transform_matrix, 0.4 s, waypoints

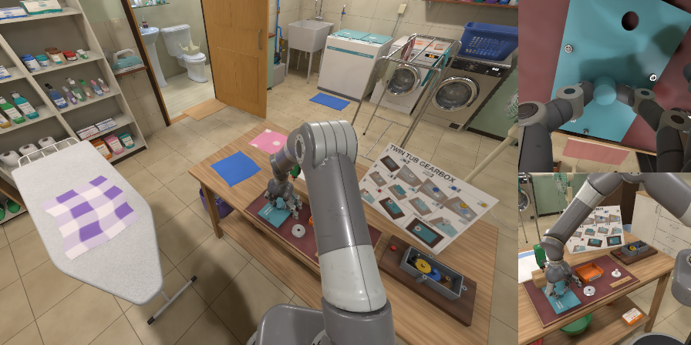R 624 169 846, 0 -3 -100, -26 -96 3, 20, tips 0 -23 175, 30 94 176, 0 21 177, -30 95 176. Base. Camera 20 170 1679, 69 11 -72, 16 -99 0
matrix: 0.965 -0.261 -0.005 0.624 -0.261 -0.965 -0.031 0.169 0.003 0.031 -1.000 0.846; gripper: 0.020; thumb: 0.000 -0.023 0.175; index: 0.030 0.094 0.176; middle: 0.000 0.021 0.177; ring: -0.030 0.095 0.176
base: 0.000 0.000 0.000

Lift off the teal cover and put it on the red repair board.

matrix: 0.965 -0.260 -0.014 0.624 -0.261 -0.965 -0.032 0.168 -0.005 0.034 -0.999 0.843; gripper: 0.025; thumb: 0.000 -0.026 0.175; middle: 0.000 0.024 0.177; ring: -0.030 0.094 0.177
